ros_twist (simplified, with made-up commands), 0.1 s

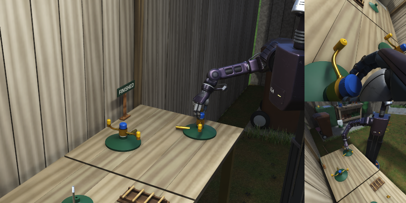R 292 -386 100, -1 -1 -100, 78 62 -1, 34, tips 10 18 104, 20 64 105, 5 64 105, -8 33 51, -18 33 46. Base. Camera 780 1234 849, -14 -91 -38, -99 14 3

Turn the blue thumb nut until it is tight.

twist: {linear: {x: 0.004, y: -0.003, z: 0.004}, angular: {x: 0.03, y: -0.02, z: 1.93}}
gripper: {position: 0.030}
thumb: {thumb_x: 0.019, thumb_y: 0.011, thumb_z: 0.010}
index: {index_x: 0.000, index_y: -0.047, index_z: 0.000}
middle: {middle_x: 0.000, middle_y: -0.038, middle_z: 0.001}
ring: {ring_x: 0.000, ring_y: 0.000, ring_z: 0.049}
little: {little_x: -0.002, little_y: 0.000, little_z: 0.047}
cmd_vel: {linear: {x: 0.000, y: 0.000}, angular: {z: 0.00}}
